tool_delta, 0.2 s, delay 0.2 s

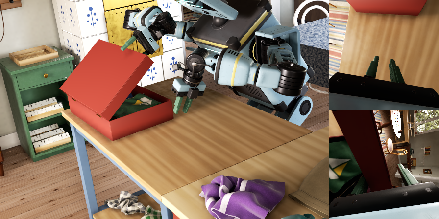R -202 511 1872, -77 47 -44, -40 -89 -24, 70. L -16 662 1609, -38 91 17, 84 26 49, 29. Base. Camera 791, -4 38 93, 99 11 0

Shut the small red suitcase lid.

R500467498504500500504 L500500500
